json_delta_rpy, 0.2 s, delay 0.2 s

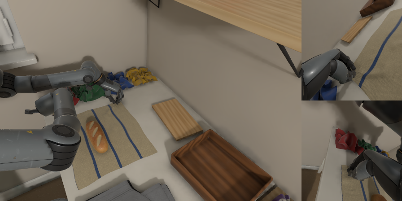R 305 259 25, 1 2 -100, 35 94 2, 0, tips 16 44 123, 24 52 125, 6 51 125, -13 54 122. L 570 309 25, 3 -1 -100, -96 27 -3, 0, tips 17 -42 121, 24 -57 123, 6 -59 123, -14 -58 121. Camera 405 -538 740, 31 70 -64, 92 -38 3

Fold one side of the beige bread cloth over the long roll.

{"right": {"grip": 0.51, "thumb": {"thumb_x": 0.8, "thumb_y": -2.4, "thumb_z": -0.3}, "index": {"index_x": 0.5, "index_y": 2.5, "index_z": -0.5}, "middle": {"middle_x": 0.0, "middle_y": 1.7, "middle_z": -0.6}, "ring": {"ring_x": -0.6, "ring_y": 1.2, "ring_z": 0.1}}, "left": {"grip": 0.52, "index": {"index_x": -0.3, "index_y": -1.3, "index_z": -0.9}, "middle": {"middle_x": 0.0, "middle_y": -1.7, "middle_z": -1.1}, "ring": {"ring_x": -0.3, "ring_y": -5.4, "ring_z": -0.4}}}
